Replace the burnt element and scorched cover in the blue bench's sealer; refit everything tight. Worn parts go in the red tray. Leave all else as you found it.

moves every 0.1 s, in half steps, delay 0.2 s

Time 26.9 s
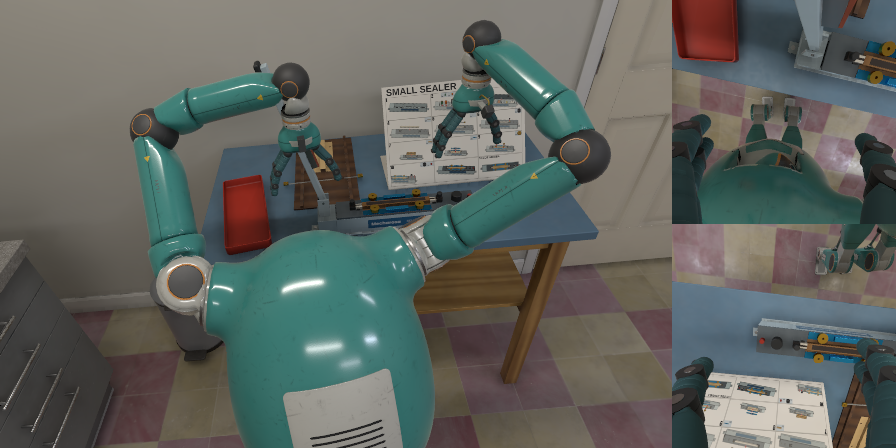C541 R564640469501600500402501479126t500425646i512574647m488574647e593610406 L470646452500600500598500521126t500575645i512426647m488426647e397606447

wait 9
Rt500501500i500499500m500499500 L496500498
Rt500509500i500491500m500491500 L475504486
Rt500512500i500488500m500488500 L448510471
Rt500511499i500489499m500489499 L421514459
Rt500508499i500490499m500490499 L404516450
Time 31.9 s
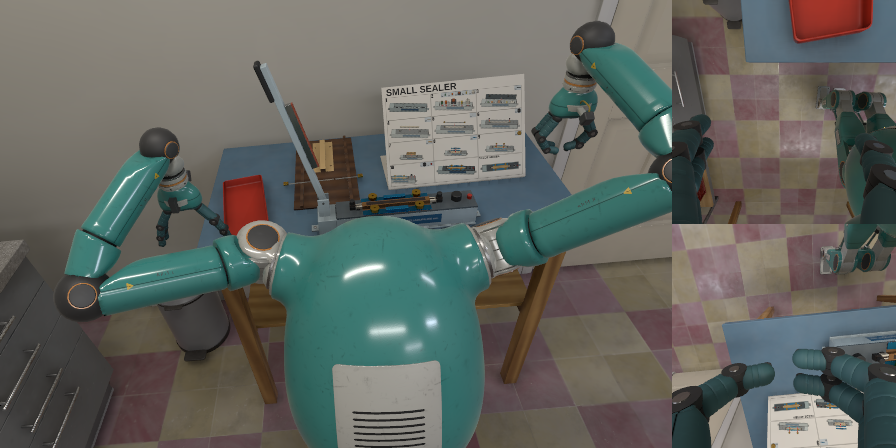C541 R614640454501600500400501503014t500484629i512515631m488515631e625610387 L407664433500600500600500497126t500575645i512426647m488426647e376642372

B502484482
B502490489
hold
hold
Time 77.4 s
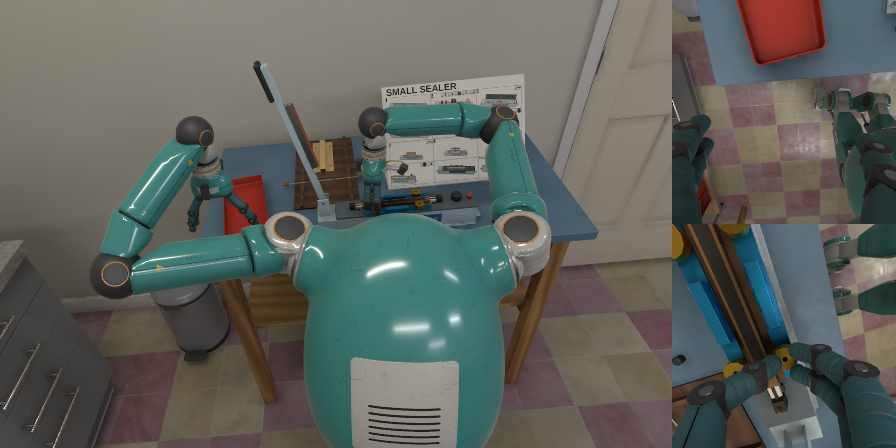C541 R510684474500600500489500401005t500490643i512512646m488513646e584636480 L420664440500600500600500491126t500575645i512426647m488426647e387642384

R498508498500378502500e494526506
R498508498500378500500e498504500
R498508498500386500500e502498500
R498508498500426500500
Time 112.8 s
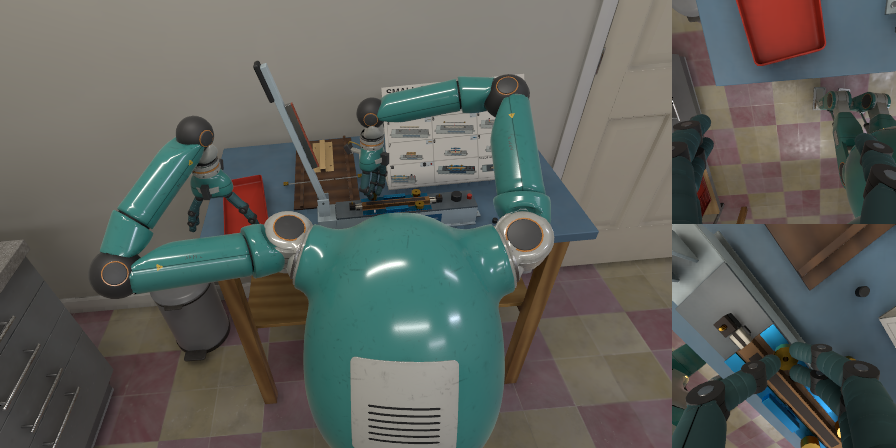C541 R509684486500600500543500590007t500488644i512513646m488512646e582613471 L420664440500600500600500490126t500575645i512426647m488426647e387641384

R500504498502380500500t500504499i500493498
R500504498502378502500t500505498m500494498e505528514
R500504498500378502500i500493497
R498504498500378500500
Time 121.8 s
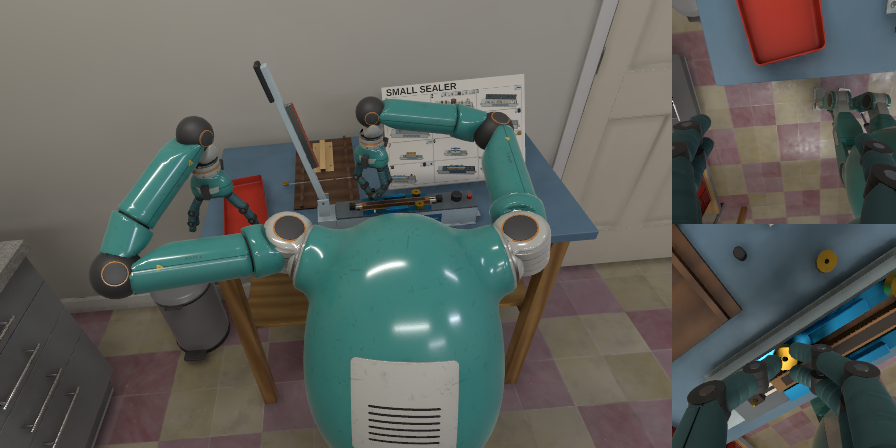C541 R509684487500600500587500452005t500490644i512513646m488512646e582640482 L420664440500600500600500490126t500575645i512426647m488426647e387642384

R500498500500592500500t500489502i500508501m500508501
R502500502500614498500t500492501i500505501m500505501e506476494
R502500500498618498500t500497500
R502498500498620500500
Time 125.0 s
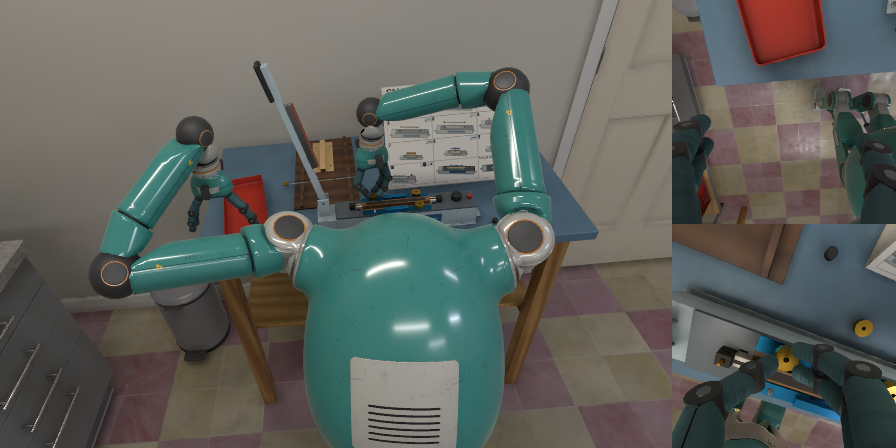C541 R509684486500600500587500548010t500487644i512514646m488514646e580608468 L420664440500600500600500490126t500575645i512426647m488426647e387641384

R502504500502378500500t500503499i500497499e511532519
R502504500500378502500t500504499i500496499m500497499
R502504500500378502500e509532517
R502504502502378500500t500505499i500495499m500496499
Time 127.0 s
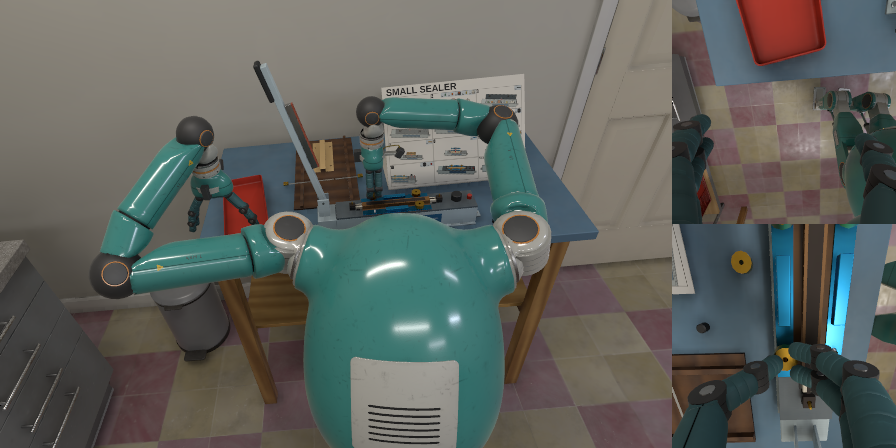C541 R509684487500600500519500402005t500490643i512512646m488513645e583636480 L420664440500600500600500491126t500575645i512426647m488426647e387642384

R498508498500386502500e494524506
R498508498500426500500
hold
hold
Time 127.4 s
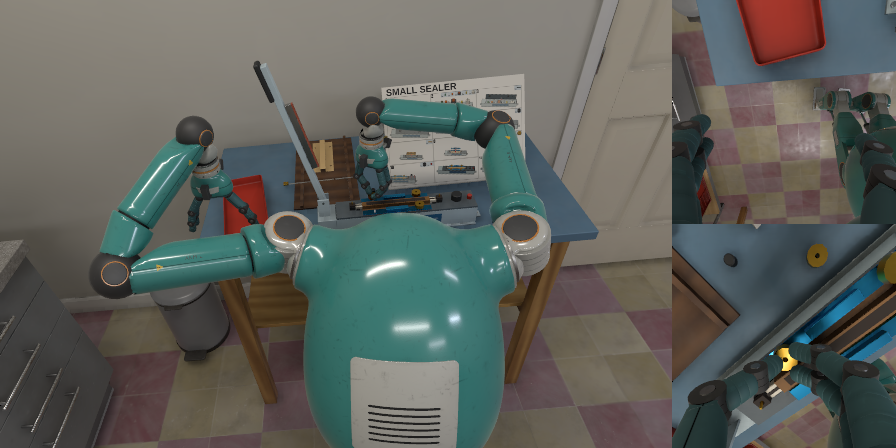C541 R509684487500600500585500447005t500490643i512512646m488513645e583639481 L420664440500600500600500490126t500575645i512426647m488426647e387641384

hold
R498502498t500504498i500496498m500496499
R500498498498504500500t500499500i500500499m500500499
R500498500498542500500t500490502i500507501m500506501
R500498500500586500500t500488502i500509501m500509501
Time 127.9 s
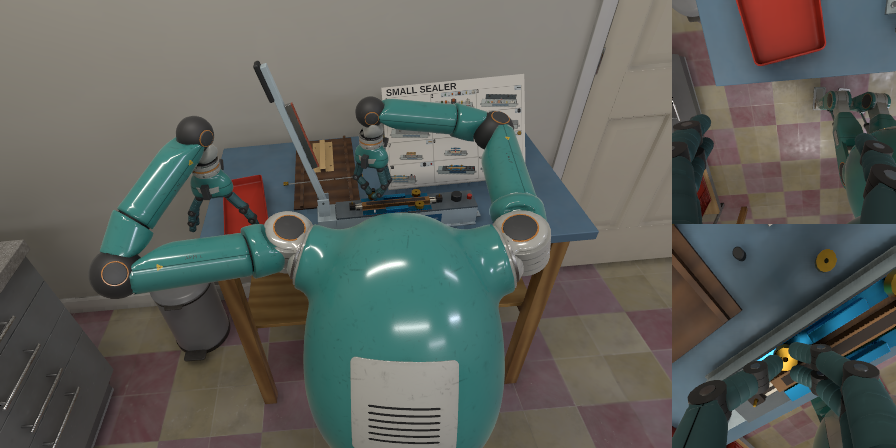C541 R509684487500600500587500451005t500490643i512512646m488513645e582640482 L420664440500600500600500490126t500575645i512426647m488426647e387641384

R500498500500608498500t500488502e502482496
R502500500498612498500t500494501m500504501
R502500502498610500500t500498500e508478493
R502500502500610500500
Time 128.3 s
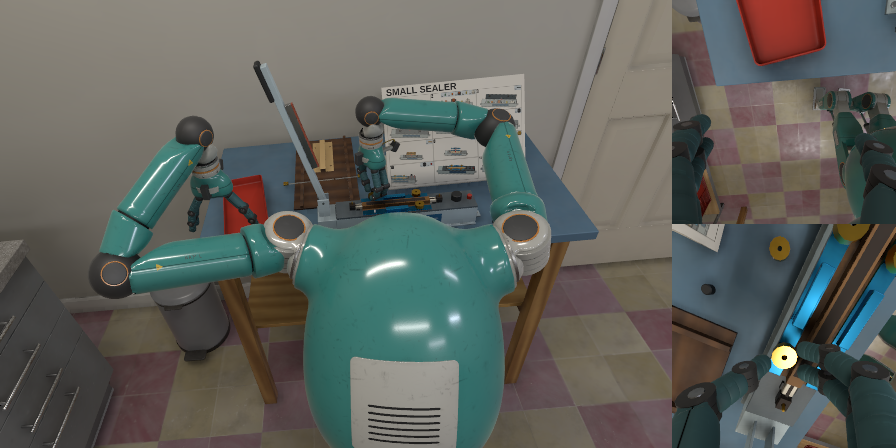C541 R509683487500600500542500409024t500478645i512520646m488520646e582638481 L420664440500600500600500491126t500575645i512426647m488426647e387641384

R500498500500612498500
R500498498498612498500e504480494
R502500500498610500500
R502500500498610500500
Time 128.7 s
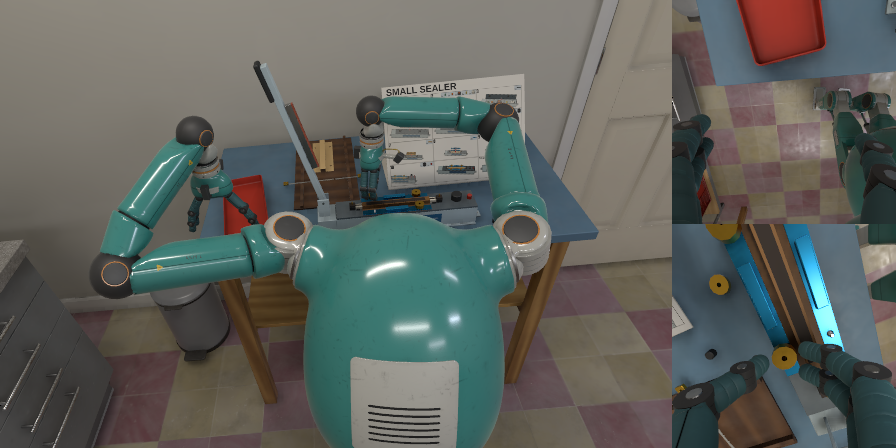C541 R509683487500600500461500408026t500478645i512521647m488521647e583634480 L420664440500600500600500491126t500575645i512426647m488426647e387642384

R500500500498612498500e501476492
R500500500498612498500
R500500498500610498500
R502502498500604500500e501476490
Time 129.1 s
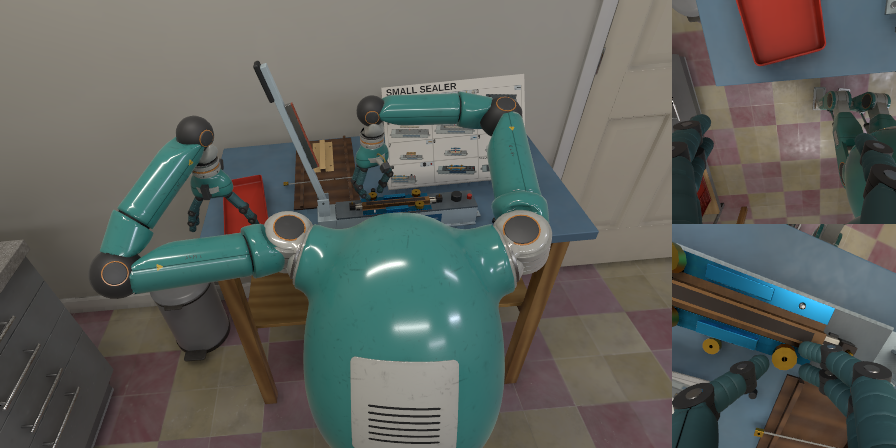C541 R509683487500600500406500466026t500478645i512521647m488521647e584629478 L420664440500600500600500490126t500575645i512426647m488426647e387641384

R500506500500564500500
R500514500500524500500
R500514500
R500510500t500504500i500496500m500496500
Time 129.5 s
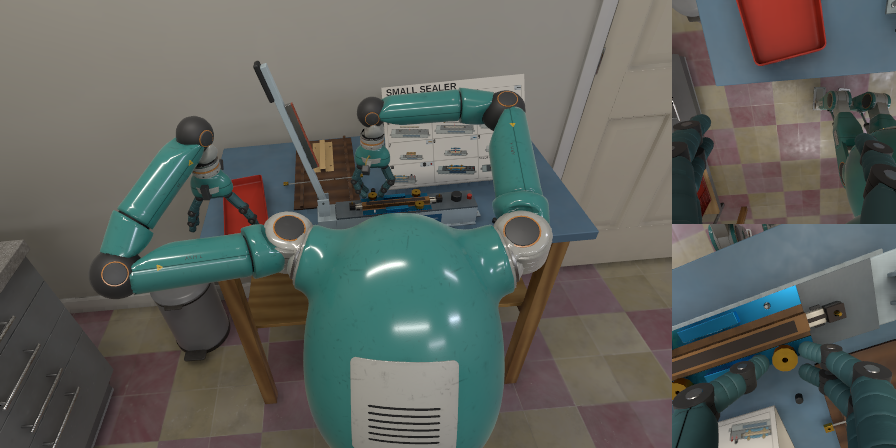C541 R509684486500600500403500525026t500478645i512521647m488521647e584625477 L420664440500600500600500491126t500575645i512426647m488426647e387642384

Ri500495500m500495500
Rt500505500i500495500m500495500
Rt500505500i500495500m500495500
Rt500499500i500495500m500499500
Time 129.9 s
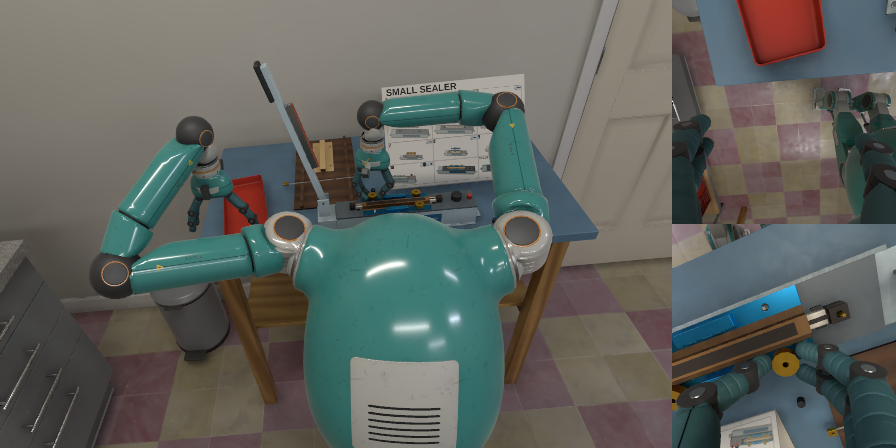C541 R509686486500600500403500525020t500481645i512518647m488518647e584626477 L420664440500600500600500491126t500575645i512426647m488426647e387642384

Rt500503499i500498499m500497499
Rt500509496i500495497m500493497
Rt500513495i500494497m500491496
Rt500510496i500495498m500493497
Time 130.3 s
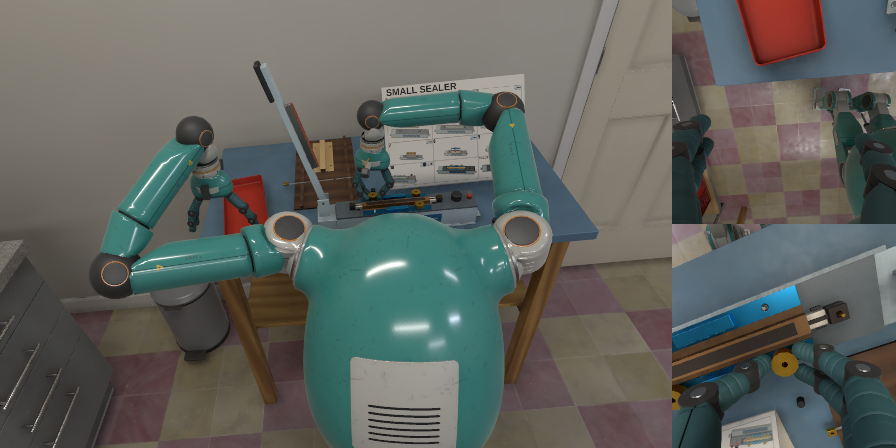C541 R509686486500600500403500525018t500481646i512515647m488516647e584626477 L420664440500600500600500490126t500575645i512426647m488426647e387642384

Rt500509497
R500500500
hold
hold
R500498500500472500500
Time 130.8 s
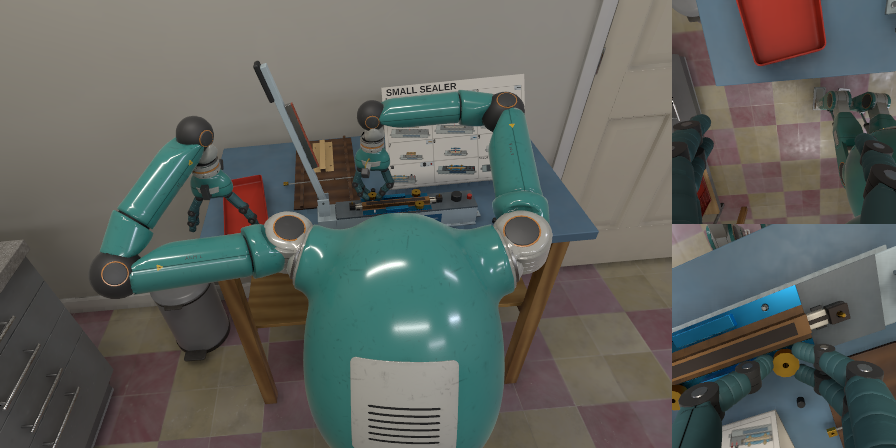C541 R509686486500600500403500525016t500482645i512515646m488516646e584626477 L420664440500600500600500490126t500575645i512426647m488426647e387642384

R500498500500448500500
R500496500500452500500
R500494500500466500500
R500492500500482500500
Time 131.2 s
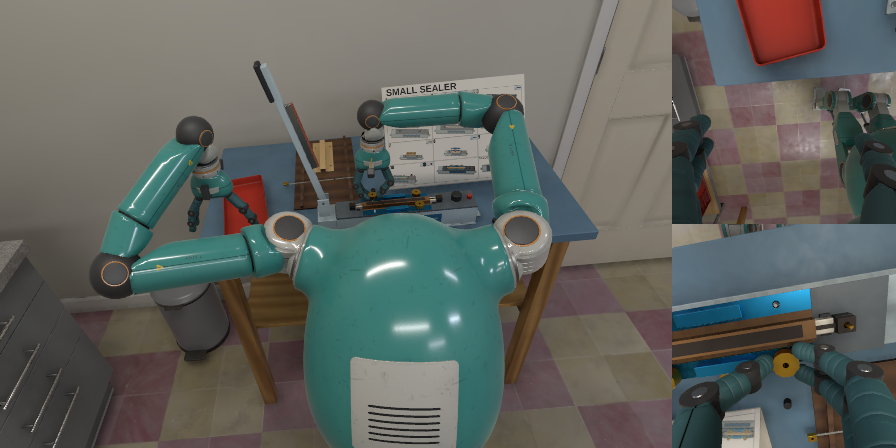C541 R509686486500600500400500502016t500483645i512515646m488516646e584628478 L420664440500600500600500490126t500575645i512426647m488426647e387642384

R500490500e500490496
hold
hold
hold
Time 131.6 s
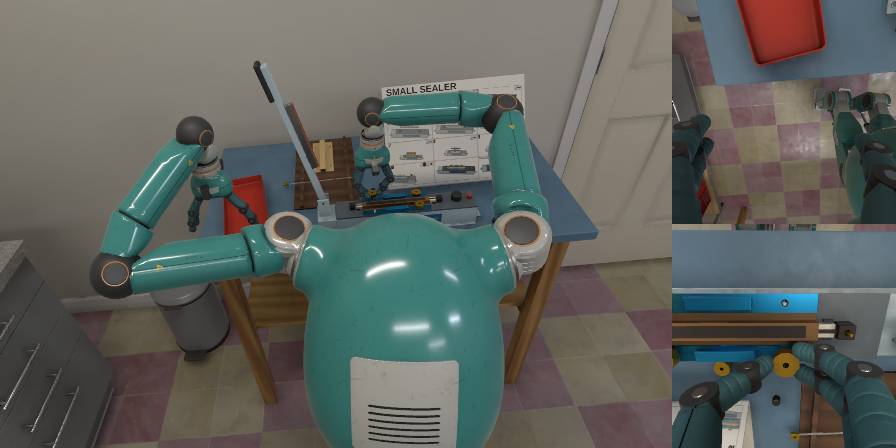C541 R509684486500600500400500490016t500483645i512515646m488516646e584628478 L420664440500600500600500490126t500575645i512426647m488426647e387642384

R505486508
R511478519500502500500
R523502541500506500500
R532538556500508500500
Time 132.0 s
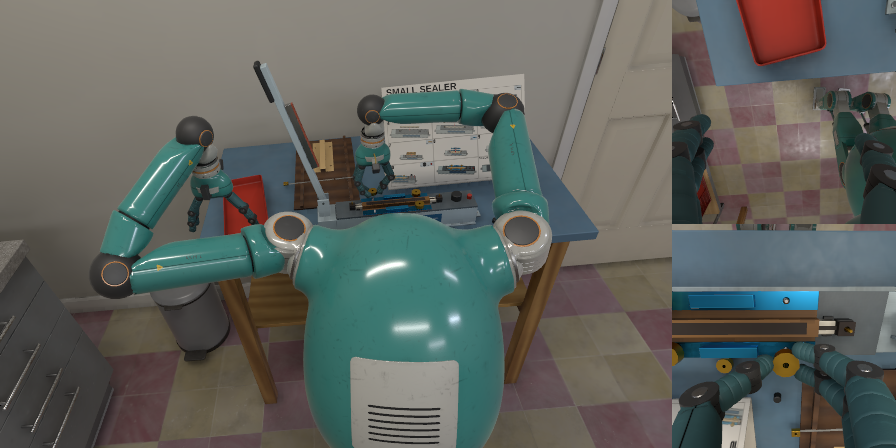C541 R510682488500600500400500491016t500483645i512515646m488516646e584627477 L420664440500600500600500491126t500575645i512426647m488426647e387642384

R532574552500506500500
R521590537502504500500e519542511
R511576517
R502552504t500510496i500493498m500491497
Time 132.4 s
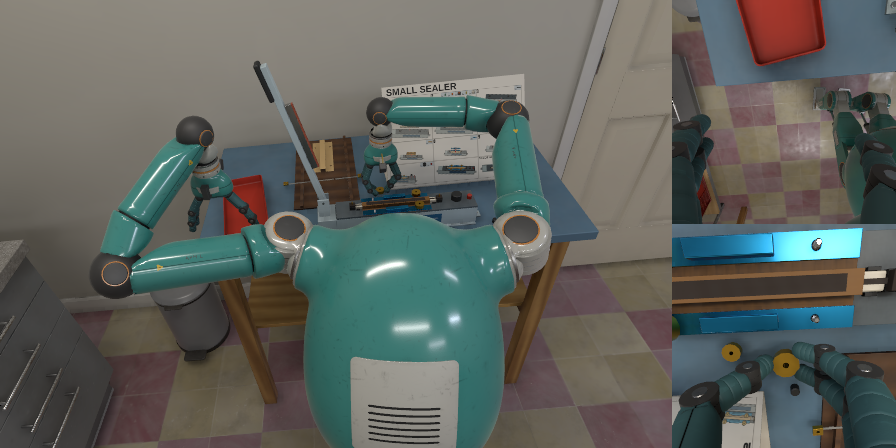C541 R516693498500600500400500495016t500483645i512515646m488516646e589632479 L420664440500600500600500490126t500575645i512426647m488426647e387642384

R500534500t500508497i500495498m500492497
R500522500
R500512500
hold
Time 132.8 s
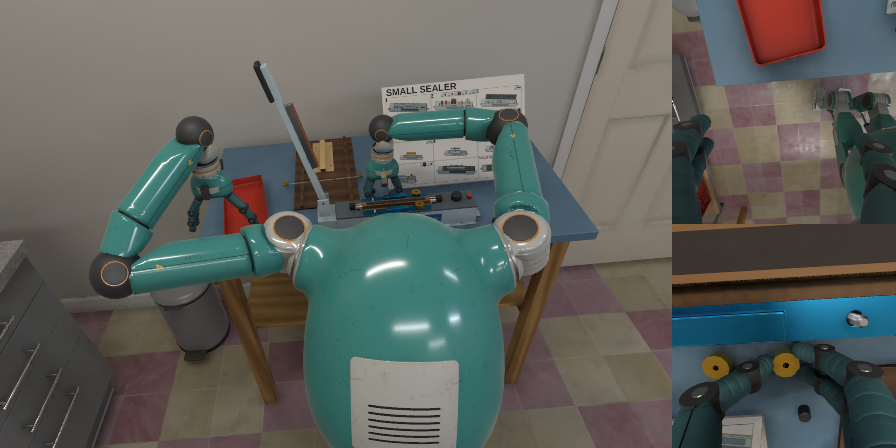C541 R517703499500600500400500495016t500483645i512515646m488516646e590638480 L420664440500600500600500490126t500575645i512426647m488426647e387641384

Rt500510497i500494499m500492498
Rt500511496i500493498m500491497
R500500500t500512496i500492498m500490497
Ri500492497
hold
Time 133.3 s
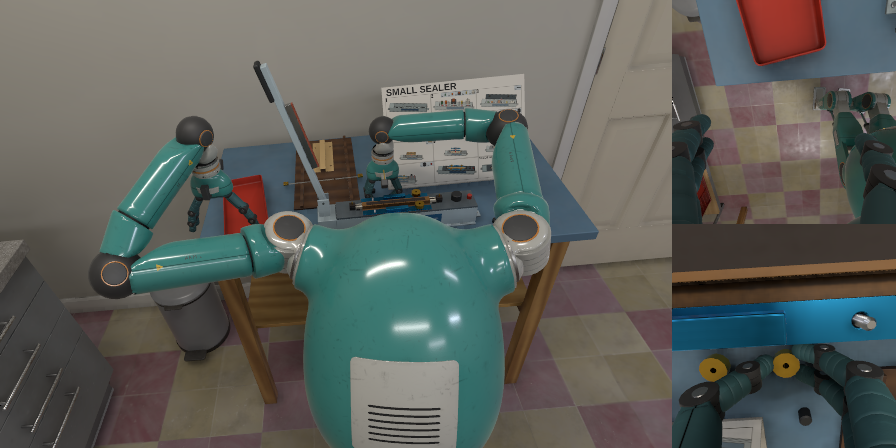C541 R517704499500600501400500495015t500483645i512515646m488516646e590639480 L420664440500600500600500490126t500575645i512426647m488426647e387641384

Rt500512495m500489496
R500500500
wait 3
Rt500511496
Rt500505498i500496499m500495498
Rt500499500i500501500m500501500
Rt500499500i500502500m500502500
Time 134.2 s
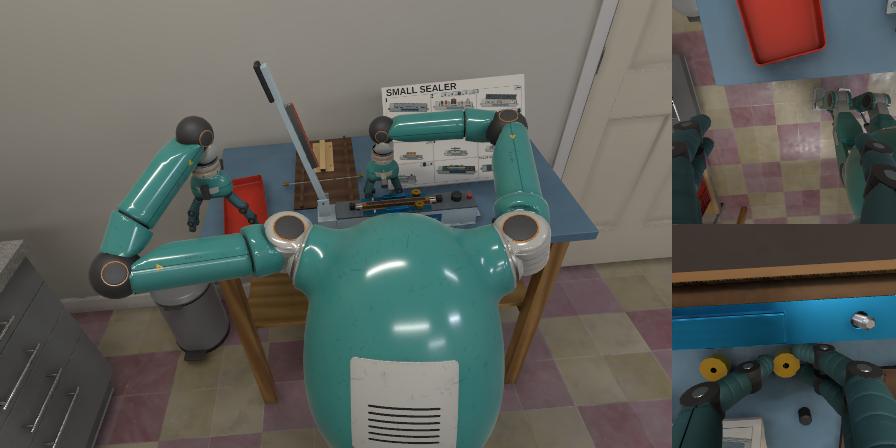C541 R517703499500600500400500496015t500483645i512515646m488516646e590639480 L420664440500600500600500490126t500575645i512426647m488426647e387641384

Rt500498500i500503500m500503500
Rt500498500
Ri500502500m500502500
Ri500502500
Rt500499500i500502500
R500486500t500499500m500501500
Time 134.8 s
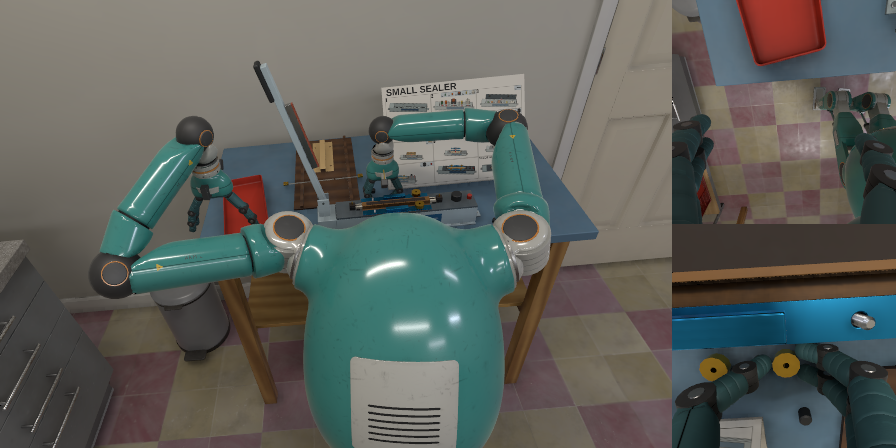C541 R517704499500600500400500495022t500479645i512519646m488520647e590639480 L420664440500600500600500490126t500575645i512426647m488426647e387641384

R500464500t500499500i500501500
R504440498500512500500
R510426495498532500500m500499500
R515430491498560500500t500501500e515454483
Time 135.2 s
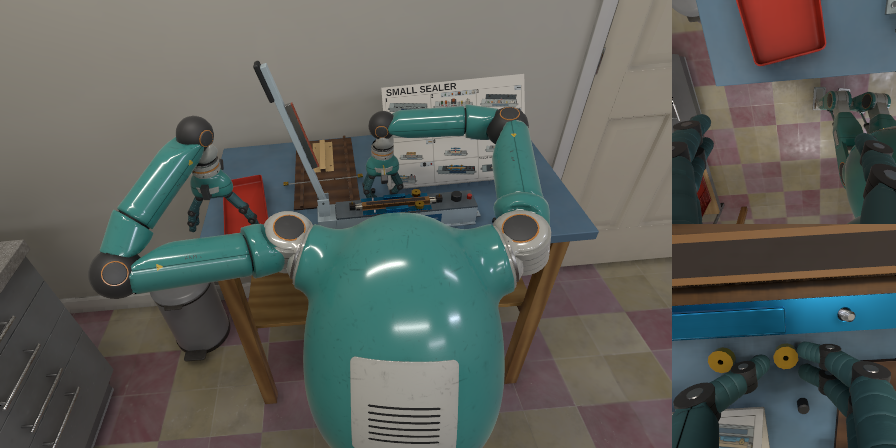C541 R517698499500600501400500496025t500479645i512520646m488521647e590637480 L420664440500600500600500490126t500575645i512426647m488426647e387641384

R523448488498586500500t500505499i500497499m500496499e519454481
R527468486500602500500t500504500i500497500m500496500e527462480
R529480486498610500500t500503500i500498500m500497500e529468480
R531488484498612500500t500506498i500494499m500494499e529472480
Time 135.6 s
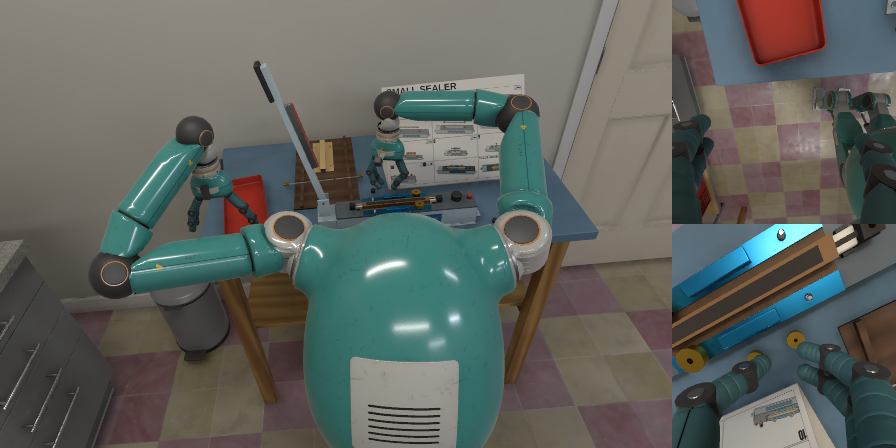C541 R521685497500600500411500546021t500481645i512519646m488519646e593628477 L420664440500600500600500490126t500575645i512426647m488426647e387641384

R531494484498614498500t500501500i500500501m500499500e529472478
R529494486498614498500t500505499i500497499m500496499e525472478
R529494486498614500500t500497502i500501501m500502501e524472476
R529494484498612500500t500497501e526474476
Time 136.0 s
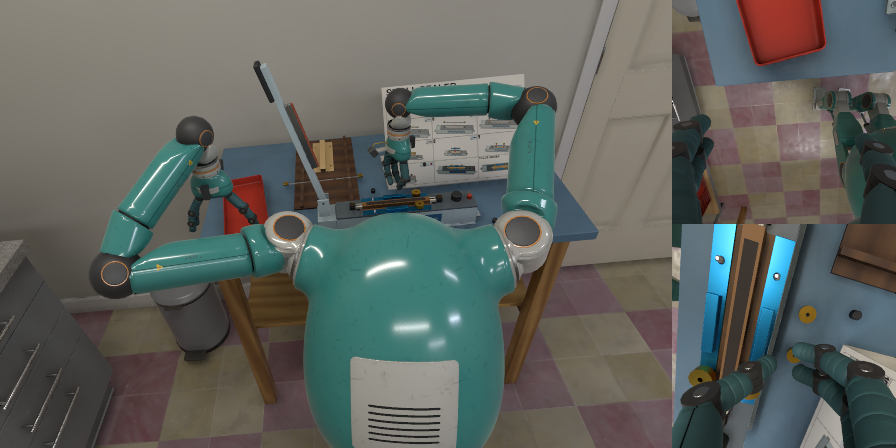C541 R528683493500600500474500597013t500485644i512516646m488515646e599622472 L420664440500600500600500491126t500575645i512426647m488426647e387641384

R531496484498612500500e524474474
R529494486498612500500e522472472
R529494486496610500500e520474473
R525494488498594498500e516476477
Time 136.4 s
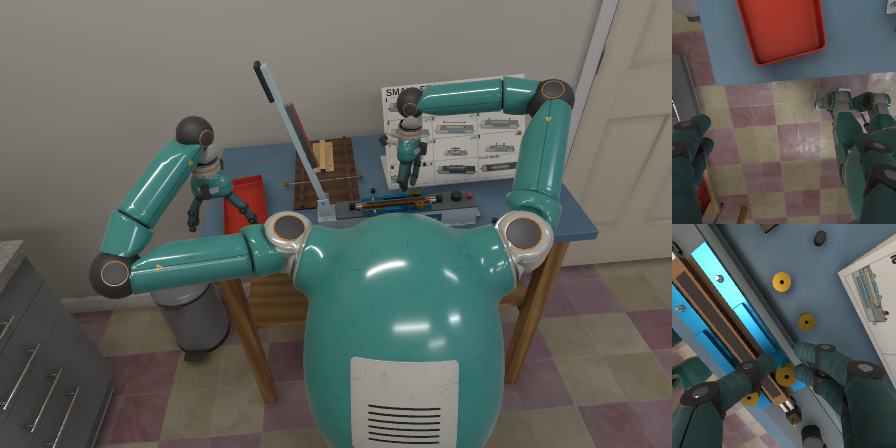C541 R534682490500600500555500584016t500483645i512517647m488516647e604616467 L420664440500600500600500490126t500575645i512426647m488426647e387641384

R517498491498572498500e511482483
R510500495498544500500
R504500498500518500500
hold
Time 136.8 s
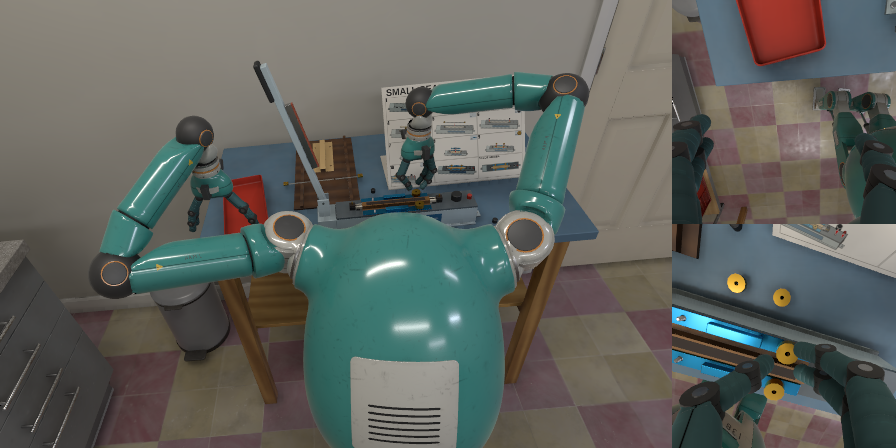C541 R539681488500600500594500535017t500482645i512517647m488516647e608611462 L420664440500600500600500490126t500575645i512426647m488426647e387641384

R500500500
hold
R500508500
R500518500i500499500m500499500
R500520500500498500500t500502499i500498499m500498499
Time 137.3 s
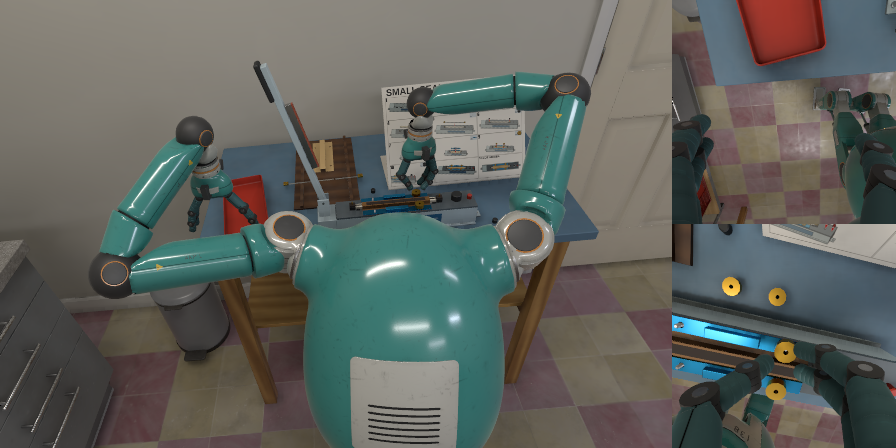C541 R539681488500600500595500532017t500482645i512517647m488516647e609610461 L420664440500600500600500490126t500575645i512426647m488426647e387641384

R500514500t500507498i500494498m500494498
Rt500504500i500496500m500496500
R500502500t500500501i500500501m500501501
Rt500501499i500498499m500499499
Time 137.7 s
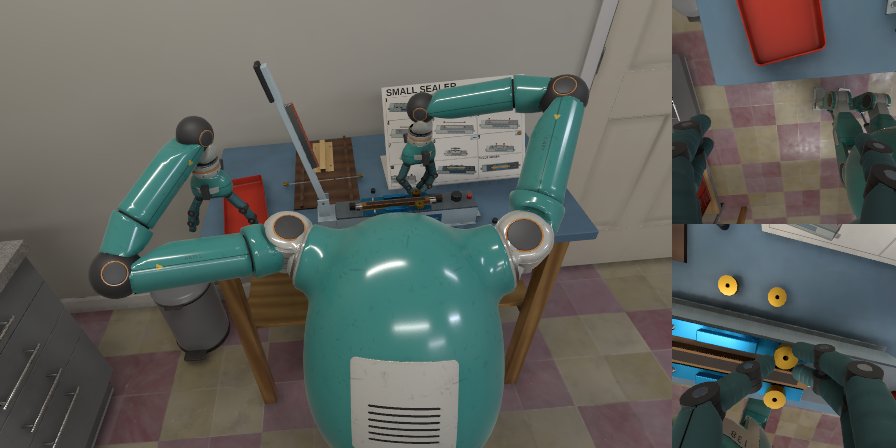C541 R539684488500600500595500533012t500485644i512515646m488514646e609612462 L420664440500600500600500490126t500575645i512426647m488426647e387641384

Rt500507496i500494497m500494497
Rt500514494i500488496m500488496
Rt500510497i500490497m500490497
R498500500500470500500t500510496i500489496m500489496
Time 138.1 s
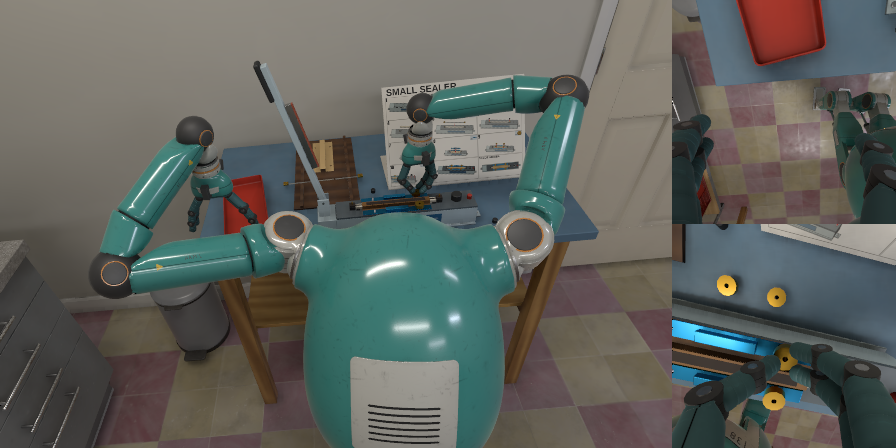C541 R539685488500600500595500533007t500488643i512513646m488512645e609612462 L420664440500600500600500490126t500575645i512426647m488426647e387641384

R498502500500422500500t500511495
R500504498502390502500e509524511
R500504498502380502500
R500504498502378500500
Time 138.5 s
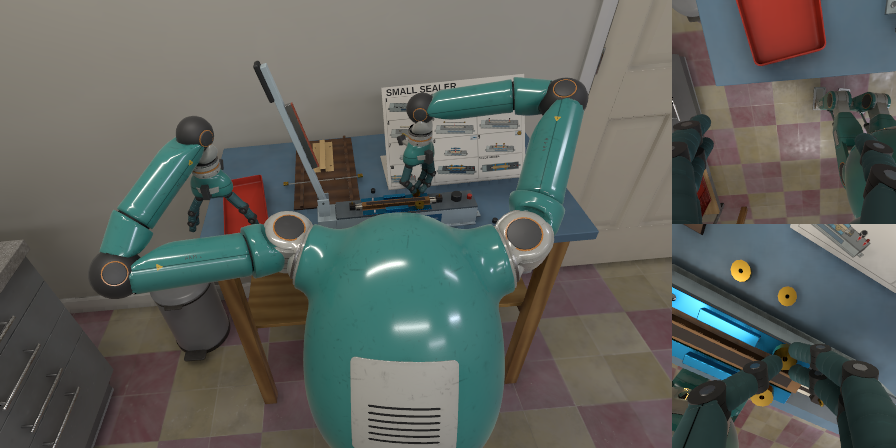C541 R539684488500600500577500564005t500490644i512512646m488512646e609614463 L420664440500600500600500490126t500575645i512426647m488426647e387641384

R500504498500378500500e505524512
R500502498500378500500
R500502498502378500500
R500502500502380502500e505524510
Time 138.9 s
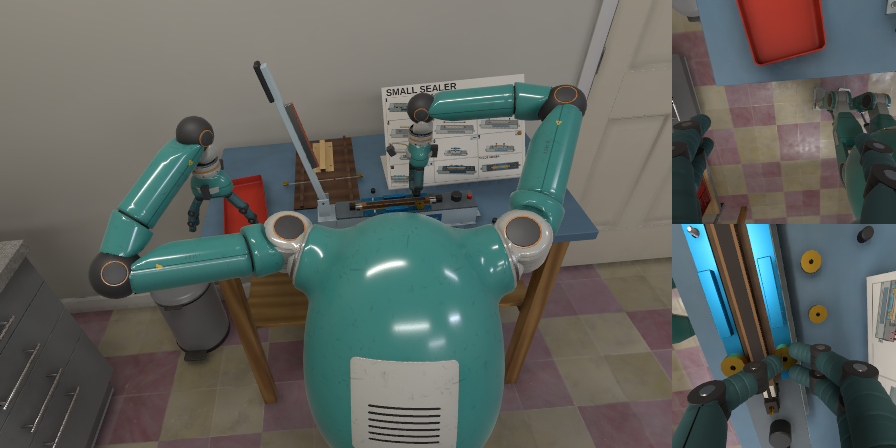C541 R539684488500600500498500600005t500490643i512512646m488512646e611619465 L420664440500600500600500490126t500575645i512426647m488426647e387641384

R500502500500380502500
R500502500500378500500
R500502500502378500500e501522510
R500502500502380502500
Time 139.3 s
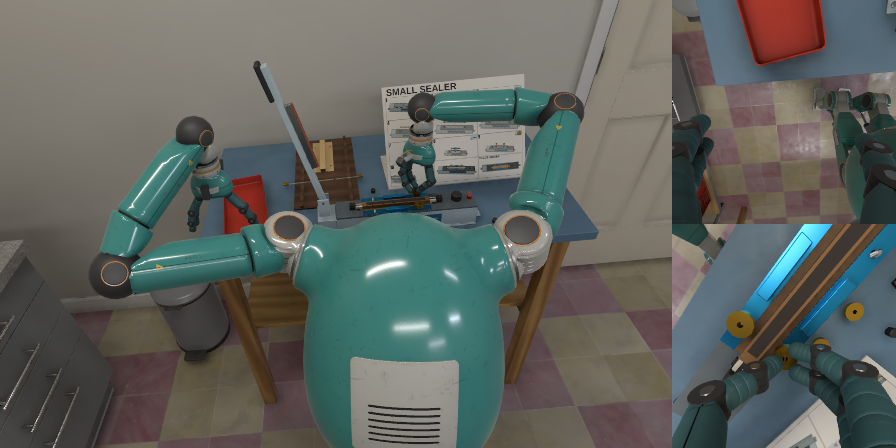C541 R539684488500600500421500562005t500490643i512512646m488512646e612624468 L420664440500600500600500491126t500575645i512426647m488426647e387641384

R500502500502380502500e502518506
R500502500500380502500
R498502500500380500500
R498502500502380500500e499524510
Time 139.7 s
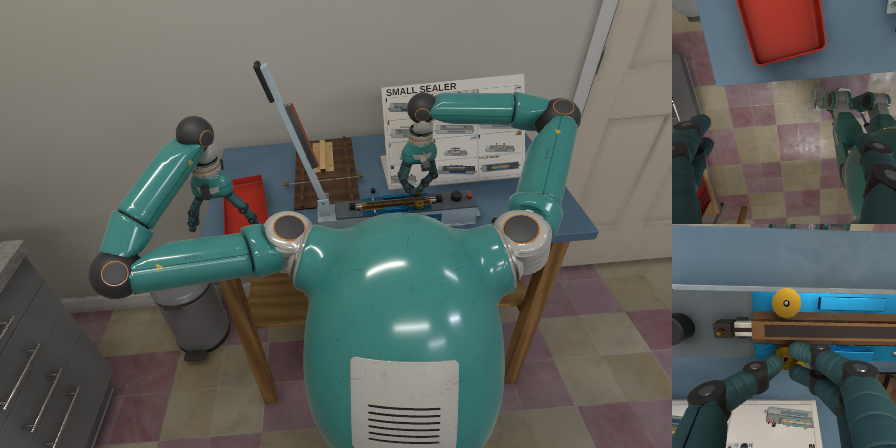C541 R539684488500600500403500477005t500490643i512513646m488512646e612628469 L420664440500600500600500490126t500575645i512426647m488426647e387641384

R498502500502380502500
R498504500500380502500e500518506
R498504500500380502500t500509496i500490496m500490496
R498504498500378502500t500510495i500489495m500489495
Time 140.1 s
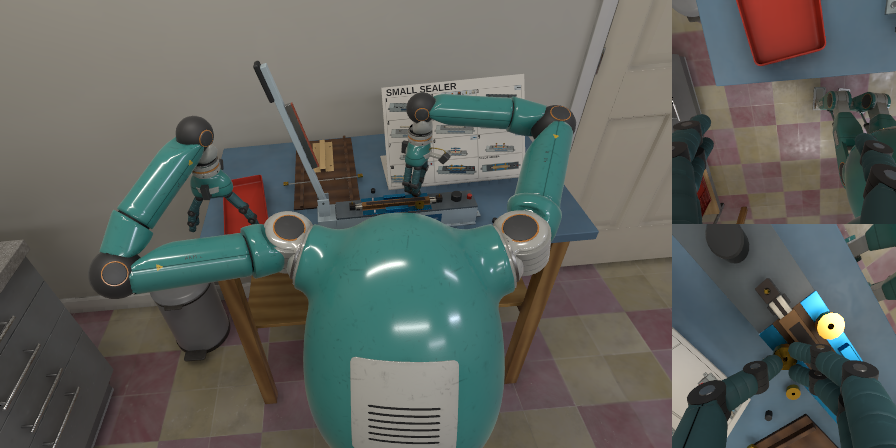C541 R539684488500600500456500410005t500490643i512512646m488511646e612634471 L420664440500600500600500490126t500575645i512426647m488426647e387641384

R498504498500380502500e495522508
R498504498502380500500
R498504498502380500500
R498504500500412502500e496512504
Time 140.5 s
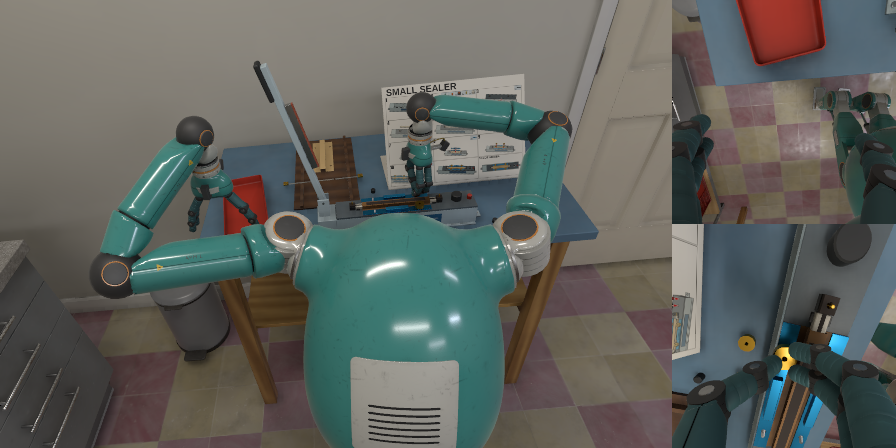C541 R539684488500600500533500405005t500490643i512512646m488511646e612638473 L420664440500600500600500490126t500575645i512426647m488426647e387642384

R498504500498460502500
R498504500500490500500
hold
Rt500511495
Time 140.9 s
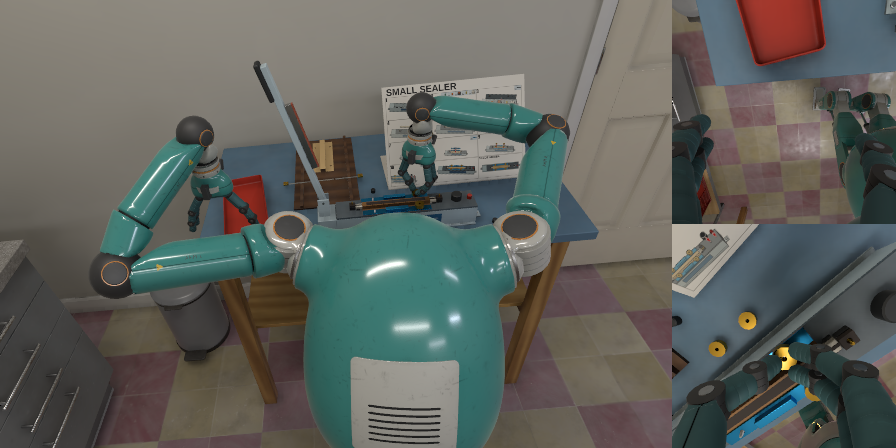C541 R539684488500600500582500443005t500490643i512512646m488511646e611640474 L420664440500600500600500490126t500575645i512426647m488426647e387641384

R498502500t500509496i500491496m500491496
R498498500t500501499i500498498m500498498
R498496502498532500500t500493501i500505500m500505500
R500496502498580500500t500490502i500506501m500507501
R500496500500610500500i500507501m500508501
R502498500500618498500i500504501m500505501e503476492
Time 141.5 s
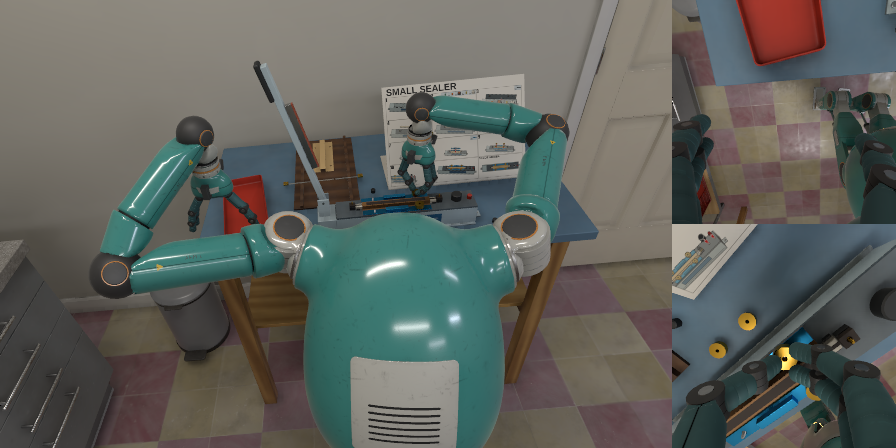C541 R539684488500600500577500436007t500489643i512513645m488512646e611640474 L420664440500600500600500490126t500575645i512426647m488426647e387641384

R502500500498618498500m500502500
R500500500498620500500t500500501i500499500m500499500
R502500500498618500500t500502500e501480492
R502500500498620498500t500505499i500496499m500496499
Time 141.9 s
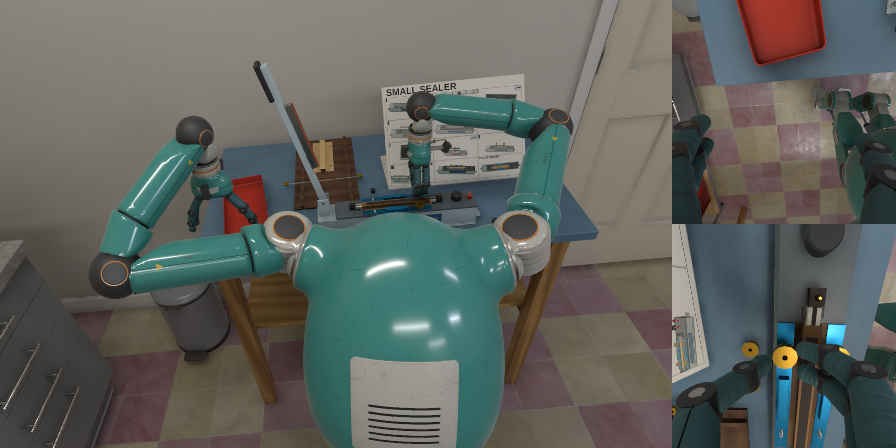C541 R539683488500600500502500400022t500480645i512519647m488519647e612636472 L420664440500600500600500490126t500575645i512426647m488426647e387641384

R502500500498620498500t500503499i500498499m500498499
R500500500500620498500t500506498i500495499m500495499e501474490
R500500498500620498500t500501500i500499500m500499500
R500498498498620500500t500505498i500497499m500497499
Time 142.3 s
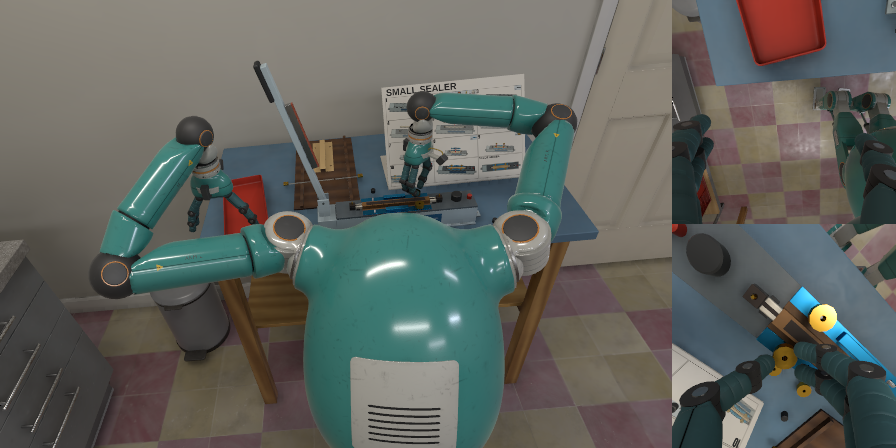C541 R539684488500600500424500435016t500483645i512517646m488517646e612632471 L420664440500600500600500491126t500575645i512426647m488426647e387641384

R502500498498620500500t500497501i500502501m500502501e501478490
R500500500498618500500
R500500500498620500500i500502501m500502501
R500500500498620498500t500498501e497476490
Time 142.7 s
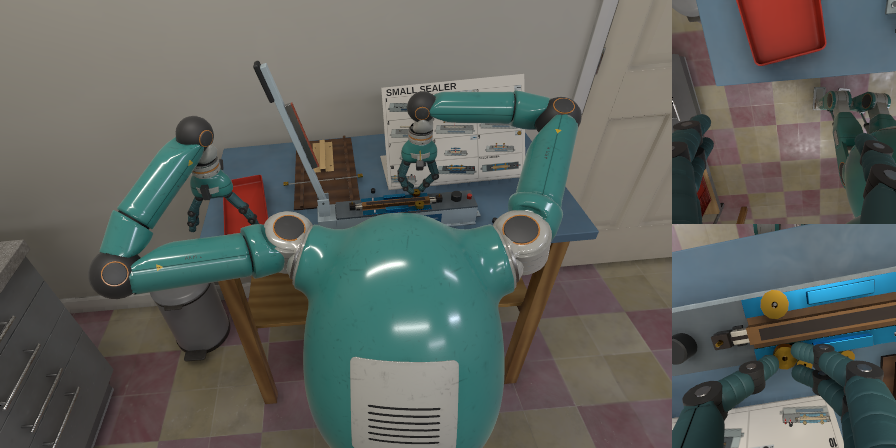C541 R539684488500600500402500518010t500487644i512515646m488514646e612627469 L420664440500600500600500490126t500575645i512426647m488426647e387641384

R500500498498618498500
R498498498500618500500e495474488
R498500500498620500500
R498500500498620498500e493472488
